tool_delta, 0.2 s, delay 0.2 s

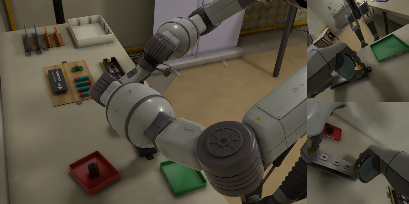R -79 794 1015, 1 100 0, -97 1 -25, 15, tips 21 40 153, 34 76 154, 9 76 153. L -18 794 850, -1 100 1, -88 0 -48, 15, tips 19 -39 153, 34 -75 154, 8 -75 153. Camera 858, 0 60 80, 100 -1 0

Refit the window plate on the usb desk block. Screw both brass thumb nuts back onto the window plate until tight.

R498502497499499482503t500499500i500501500m499501500 L500499498500501482502t499500500i500499500m500499500
